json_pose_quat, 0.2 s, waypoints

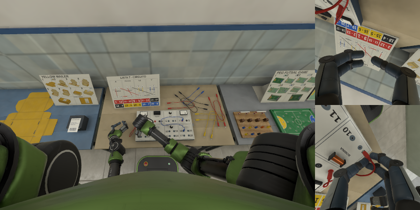R 331 135 112, -28 29 -91, -84 38 38, 0, tips 0 -6 143, 12 13 147, -12 0 143. L 406 265 145, 91 -18 -38, 7 96 -28, 14, tips 0 16 130, 12 -15 131, -12 -15 131. Base. Head 0 62. Camera 95 1 1004, 47 0 -88, 0 -100 0
{"right": {"position": [0.331, 0.135, 0.112], "rotation": [0.044, 0.516, -0.831, -0.204], "gripper": 0.000, "thumb": [0.000, -0.006, 0.143], "index": [0.012, 0.013, 0.147], "middle": [-0.012, 0.000, 0.143]}, "left": {"position": [0.406, 0.265, 0.145], "rotation": [0.538, -0.047, 0.830, -0.138], "gripper": 0.014, "thumb": [0.000, 0.016, 0.130], "index": [0.012, -0.015, 0.131], "middle": [-0.012, -0.015, 0.131]}, "base": [0.000, 0.000, 0.000], "head": [0.000, 1.082]}

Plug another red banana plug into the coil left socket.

{"right": {"position": [0.331, 0.135, 0.111], "rotation": [0.043, 0.515, -0.831, -0.206], "thumb": [0.000, 0.003, 0.139], "index": [0.012, -0.001, 0.141], "middle": [-0.012, -0.001, 0.142]}, "left": {"position": [0.406, 0.264, 0.145], "rotation": [0.539, -0.042, 0.830, -0.141]}}
